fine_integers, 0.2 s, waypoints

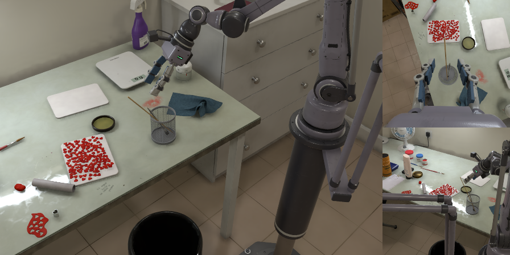R 485 -46 224, 53 25 -81, 43 -90 0, 53. Camera 282 922 917, 7 -75 -66, -99 -11 2
48472,-4628,22404,-27962,-6253,-9033,5344

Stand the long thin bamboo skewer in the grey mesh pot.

46314,-5581,26804,-27954,-6248,-9052,5343
